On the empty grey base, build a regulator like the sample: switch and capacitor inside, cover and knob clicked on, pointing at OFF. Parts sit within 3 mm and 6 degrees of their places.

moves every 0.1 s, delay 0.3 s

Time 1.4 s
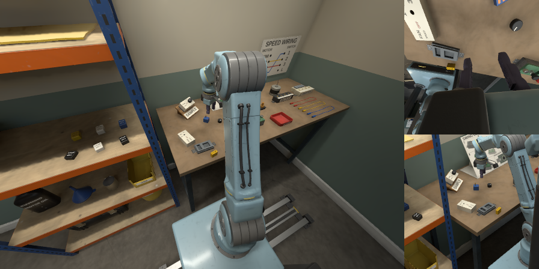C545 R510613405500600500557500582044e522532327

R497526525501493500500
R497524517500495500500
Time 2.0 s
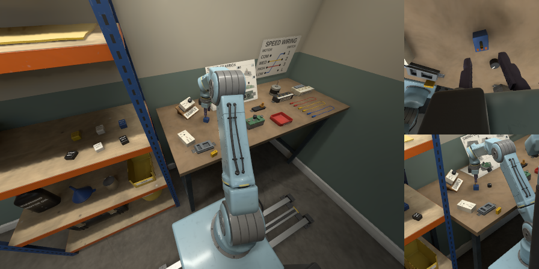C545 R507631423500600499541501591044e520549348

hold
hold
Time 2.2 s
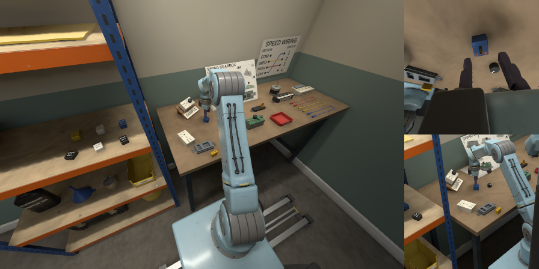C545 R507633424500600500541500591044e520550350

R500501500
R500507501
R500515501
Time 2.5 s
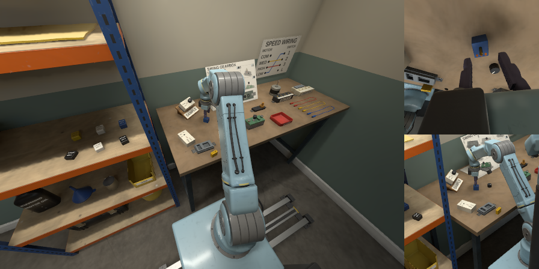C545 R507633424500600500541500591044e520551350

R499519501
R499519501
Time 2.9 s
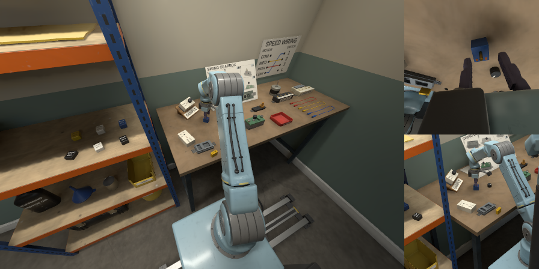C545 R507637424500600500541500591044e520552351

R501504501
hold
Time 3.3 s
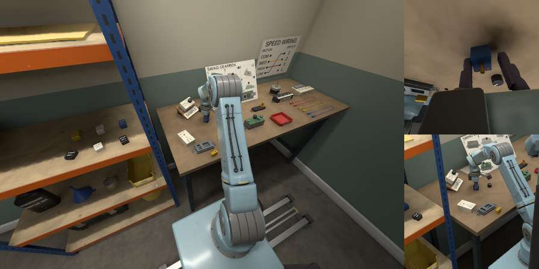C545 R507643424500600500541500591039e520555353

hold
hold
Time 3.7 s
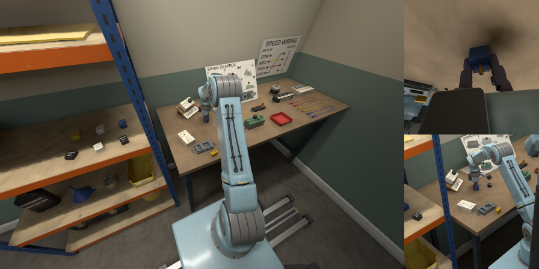C545 R507644425500600500541500591029e520555354

R500488499500501500500
R500477498500504500500
R500474493500510500500
R500478489500515500500
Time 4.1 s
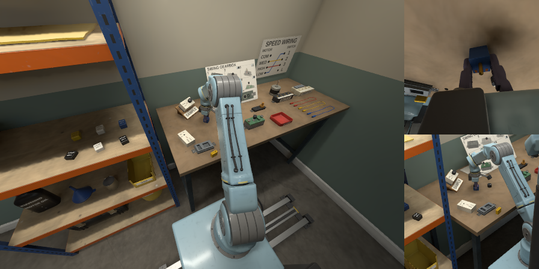C545 R507644425500600500541500591029e520555354

R499484487500517500500
R499489486499518500500
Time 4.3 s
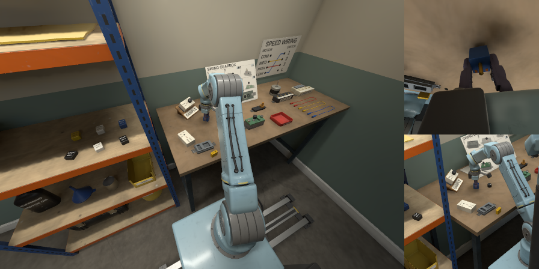C545 R507639424500600500543500590029e520553352

R500494486499518500500
R500496486500518500500
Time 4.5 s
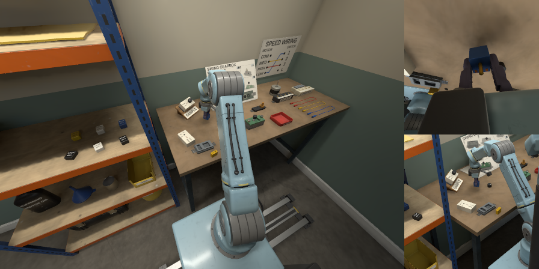C545 R507634422500600500553500585029e519549348

R500497486500518499500
R500498487500518499500
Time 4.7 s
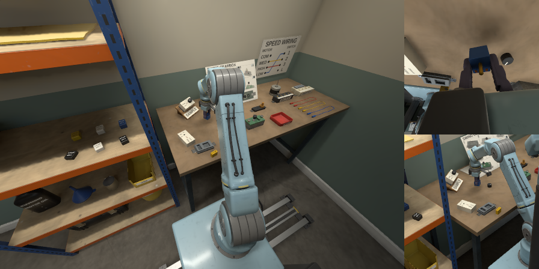C545 R507631419500600500565500576029e518546346

R499499487499518500500
R499499486499518500500
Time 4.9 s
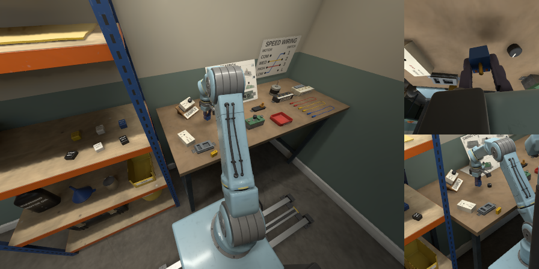C545 R507630415499600500575500567029e517544343

R500499486500518500500
R500499486500518500500
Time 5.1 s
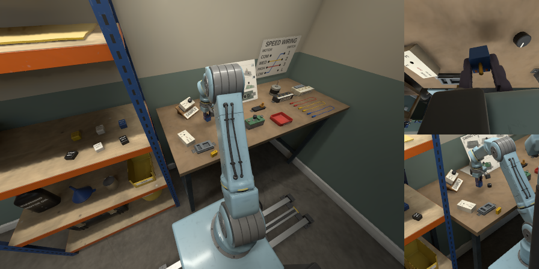C545 R507630413500600500581500559029e516542341

R500499486500518500500
R500500487500518499500
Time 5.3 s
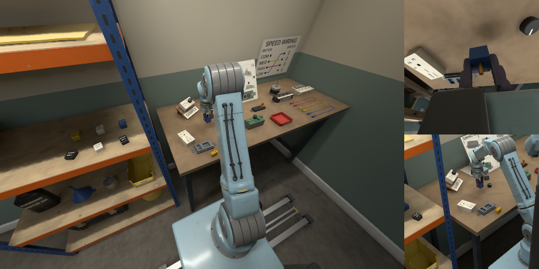C545 R507630409500600500590500544029e515541338

R499499486500518499500
R499499486499518500500
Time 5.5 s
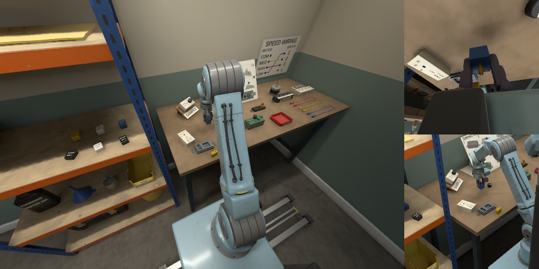C545 R507630407500600500594500534029e514539336

R500499487499518500500
R500499486500518500500
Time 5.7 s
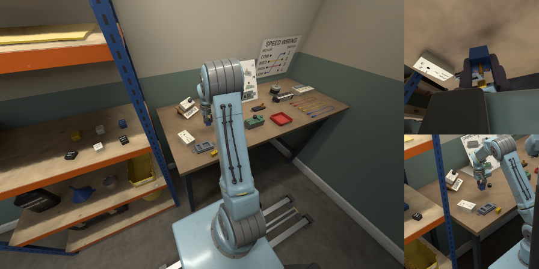C545 R507630403500600500599500517029e513537334

R500499486500517500500
R499499486500518500500
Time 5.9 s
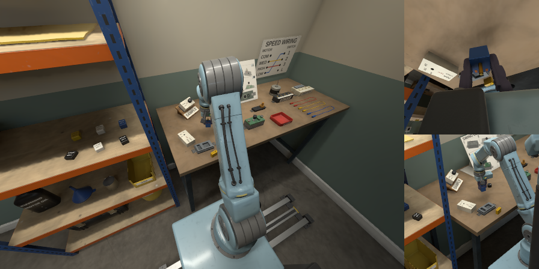C545 R506629400500600500600500503029e512536331

R500500487500518499500
R500499486500518499500
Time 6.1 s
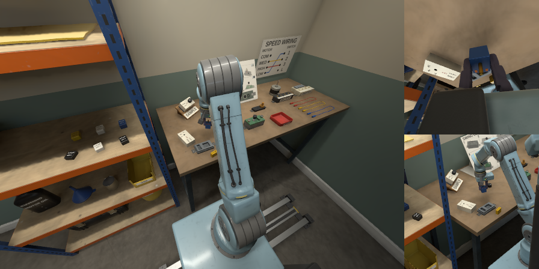C545 R506629397500600500599500489029e511535329

R500499486500518500500
R500499486499518500500
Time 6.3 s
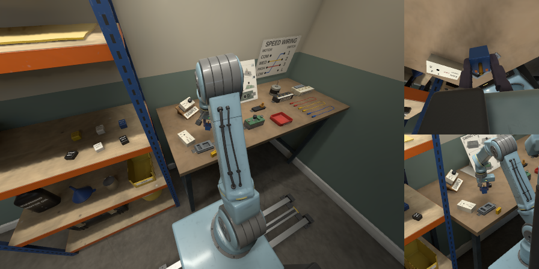C545 R506629394500600500597500475029e510533326

R499500487499518500500
R499499487500518500500
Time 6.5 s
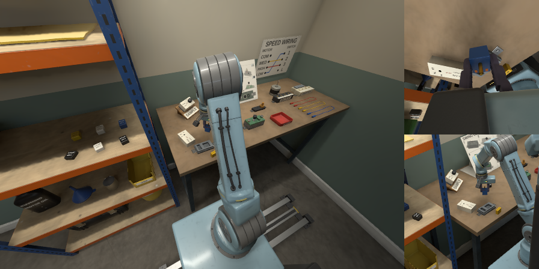C545 R506629391500600500593500462029e509532324

R500500486500518500500
R500500486500518500500
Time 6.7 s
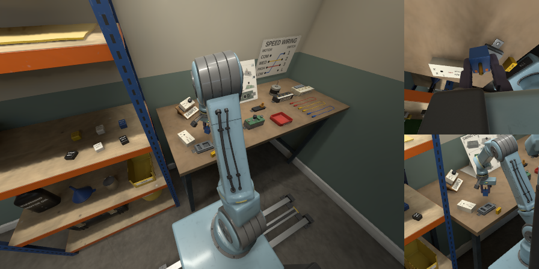C545 R506629388500600500586500449029e508531322

R500501487500518500500
R500502486500517500500
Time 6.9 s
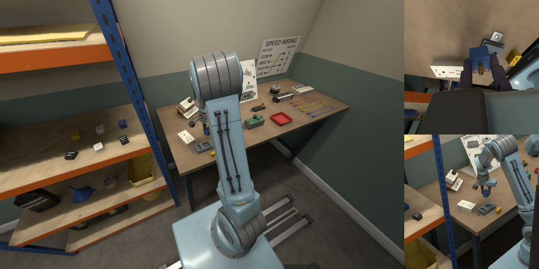C545 R506629385500600500578500438029e508530319

R499505487499517500500
R500507488500516500500
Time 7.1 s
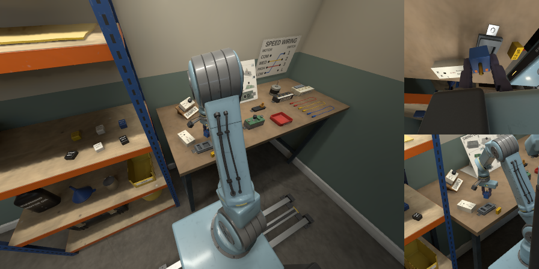C545 R506629383500600500572500430029e507529317

R500510490500512499500
R500513493500508499500
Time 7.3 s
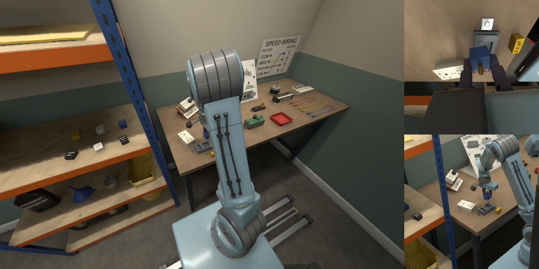C545 R506629380500600500561500421029e507528315

R500513497500504500500
R500510499
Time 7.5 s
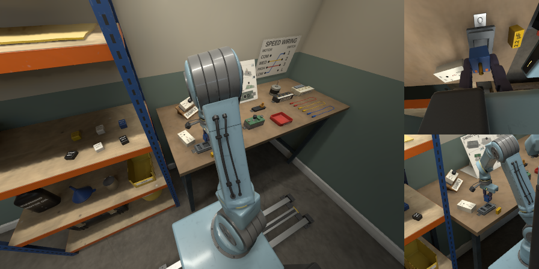C545 R506631376500600500548500412029e506528314

R500505500
hold
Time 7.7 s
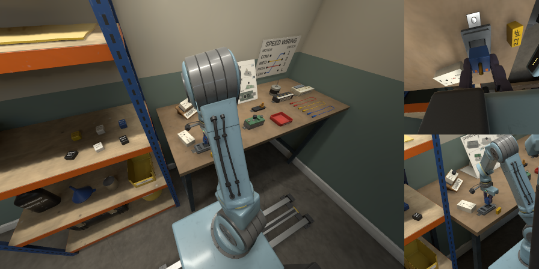C545 R506634375500600500542500409029e505529314

hold
hold
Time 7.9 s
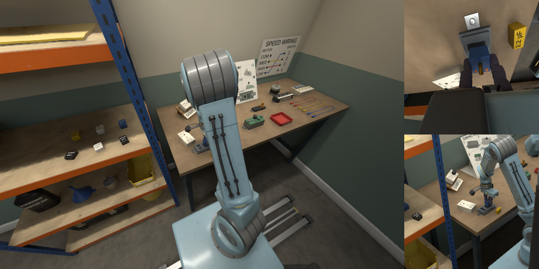C545 R506636374500600500541500409029e504529316

R499502501
R498504501
R498505501
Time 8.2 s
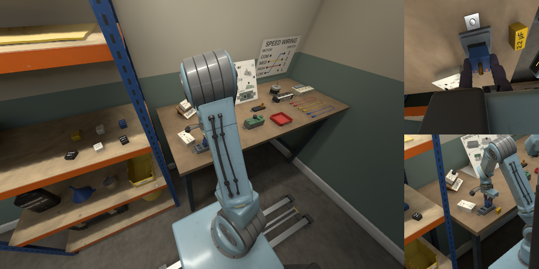C545 R506637375500600500541500409029e504529316

R500505500
R500505500
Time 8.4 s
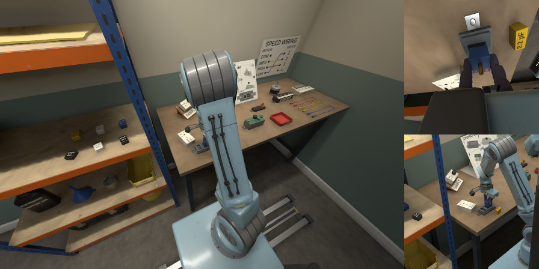C545 R506637375500600500541500409029e504530316

R500505500
R500505500
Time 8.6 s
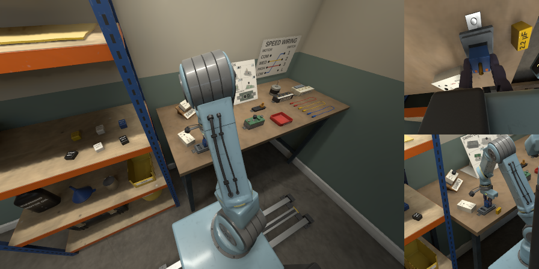C545 R505638375500600500541500409029e503530317

R500505500
R500505500
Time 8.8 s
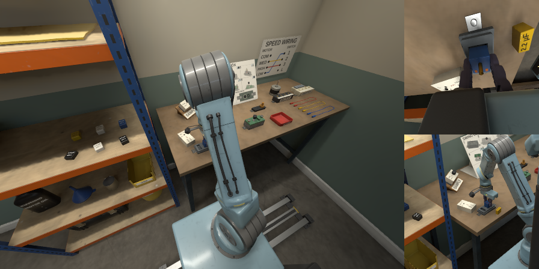C545 R505639375500600500541500409029e503531318

R500505500500500500510
hold
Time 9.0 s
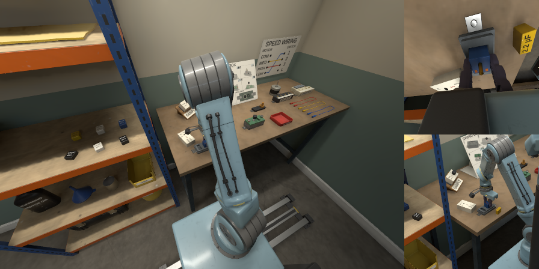C545 R505640375500600500541500409029e503531318

hold
hold
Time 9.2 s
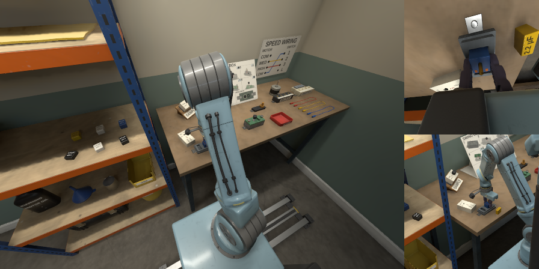C545 R505641375500600500541500409029e502531319

hold
hold
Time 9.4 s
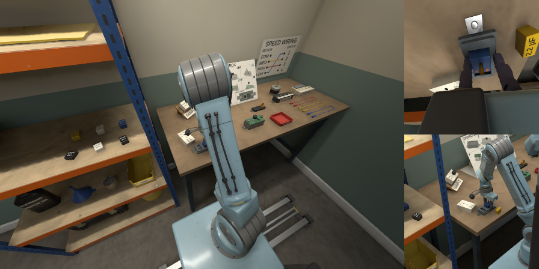C545 R505642375500600500541500409039e502532319

R500488500500499500500
R499476500500497500500
R500472497500491500500
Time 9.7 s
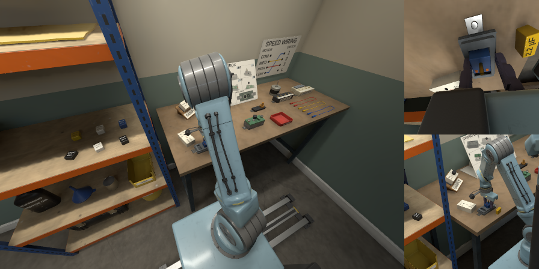C545 R505642375500600500541500409039e502532320

R502476495500485500511
R503482493500482500500
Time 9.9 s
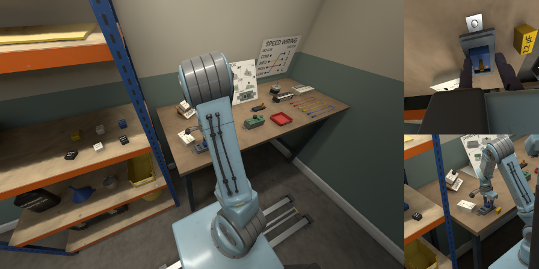C545 R505639375500600500542500409039e503531318

R503489492500482500500
R502494492500481500500
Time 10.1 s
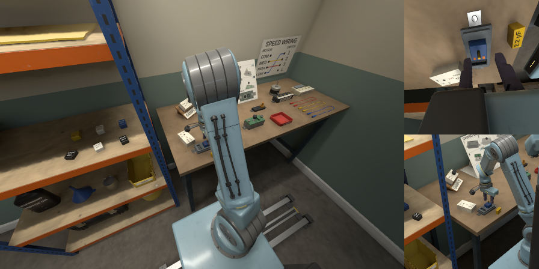C545 R505634374500600500547500412039e505528314

R503495492500481500500
R503496492500482500500
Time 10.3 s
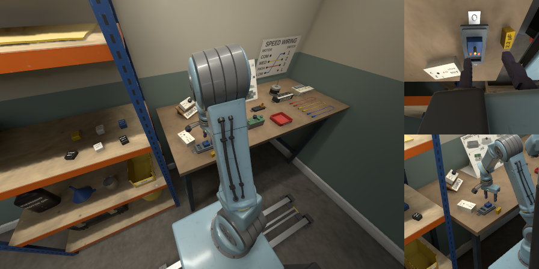C545 R506629373500600500561500421050e508526311

R503498492499482500500
R503499492500482500500
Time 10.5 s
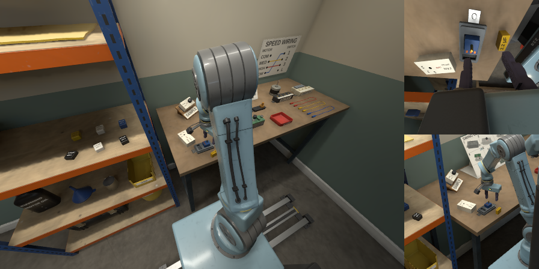C545 R507628371500600500572500431050e510525309

R503499492500482500500
R503499491500482500500
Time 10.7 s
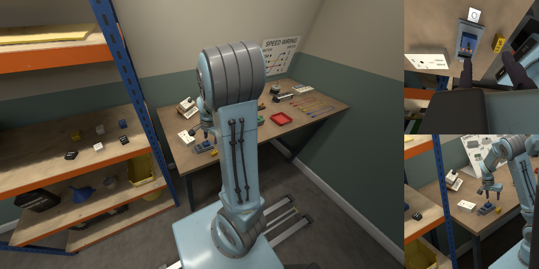C545 R507627369500600500579500439050e512524307

R502499492500482500500
R503499492500482500500
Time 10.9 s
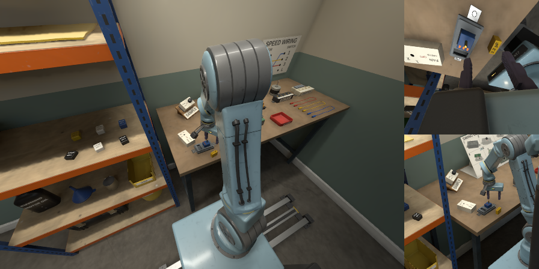C545 R508627368500600500587500451050e514523306

R503499492500482500500
R503499492500482500500
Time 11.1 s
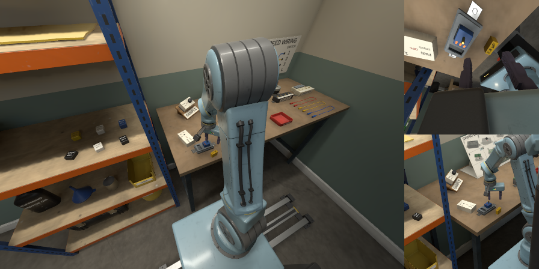C545 R508627366500600500593500463050e515523304

R503499492500481500500
R503500492500482500500
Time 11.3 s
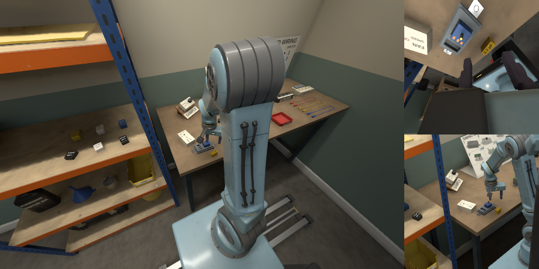C545 R509627363500600500598500480050e517522303

R503500492500482500500
R503500492500482500500
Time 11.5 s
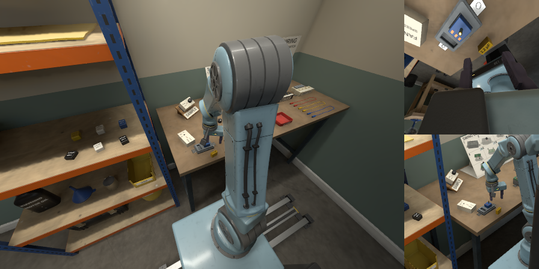C545 R510626362500600500600500494050e518521302

R503501492500482500500
R503502492500482500500
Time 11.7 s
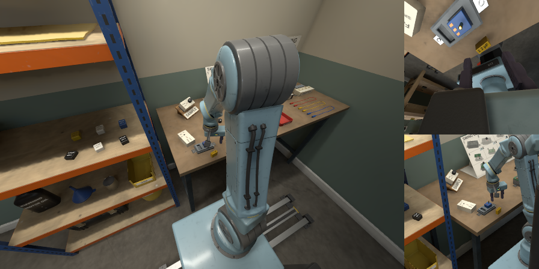C545 R511626360500600500600500508050e519521300

R502504492500481500500
R503507492500482500500
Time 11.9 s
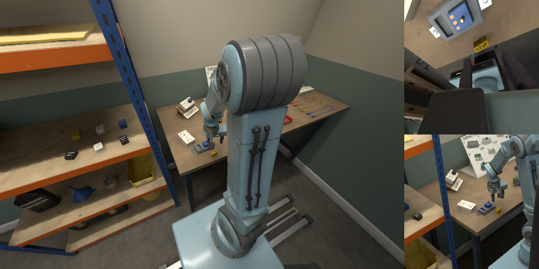C545 R511626359500600500598500519050e520521299

R503510493500484500500
R502514494499488500500
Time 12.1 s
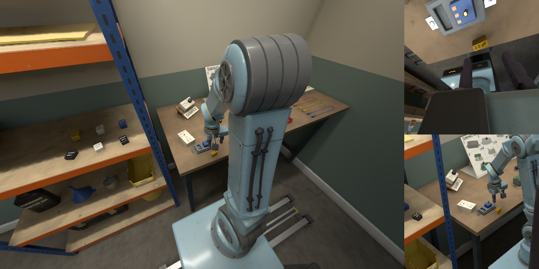C545 R512627356500600500593500536050e521520298

R501517497500493500500
R501516499500497500500
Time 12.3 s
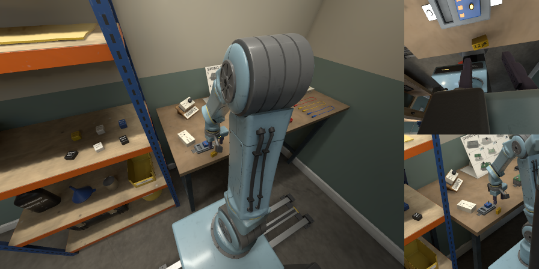C545 R512628355500600500589500545050e522520298

R500511499
R500505500
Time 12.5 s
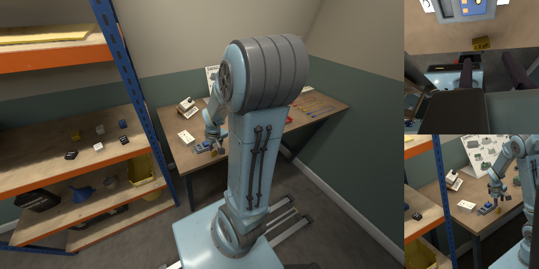C545 R513632354500600500584500555050e521521299

hold
hold
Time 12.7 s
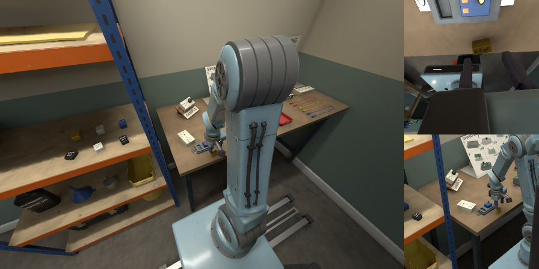C545 R513636354500600500583500556050e520521302

hold
R500509501
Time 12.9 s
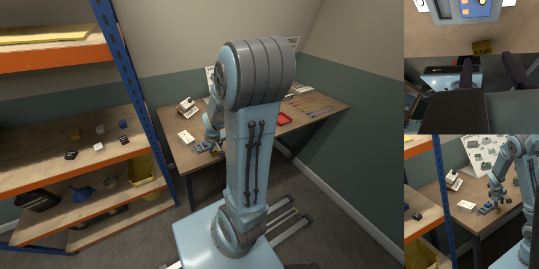C545 R513636354500600500583500556050e520522303

R500517502
R500518502
R500513501500500500474
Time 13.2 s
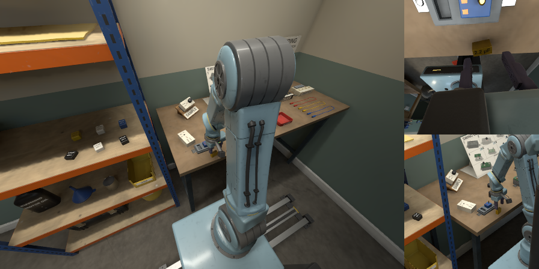C545 R513636354500600500583500556050e520522303

R501507501
hold
